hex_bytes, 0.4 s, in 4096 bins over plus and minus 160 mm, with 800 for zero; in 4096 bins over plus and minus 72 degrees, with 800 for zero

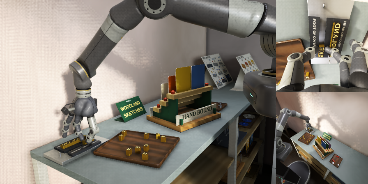R -235 369 894, -7 100 4, -79 -8 61, 18, tips 0 -22 175, 30 95 176, 0 19 178, -30 96 176. Base. Camera 1297, -1 21 98, 100 5 0

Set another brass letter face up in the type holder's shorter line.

7FD80A77D800800800D928007DD80080083A7E680081680080082D7E6800800800
